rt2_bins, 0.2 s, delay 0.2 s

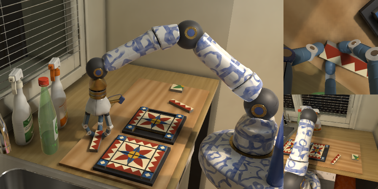R 542 278 29, 0 0 -100, -50 87 0, 27, tips 0 -20 146, 20 11 146, -19 10 146. Base. Camera -154 1077 725, 48 -75 -45, -83 -56 4

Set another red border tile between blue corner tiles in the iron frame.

0 127 121 145 129 126 137 234 128 128 128 128 128 128 128 128 128 128 128 128
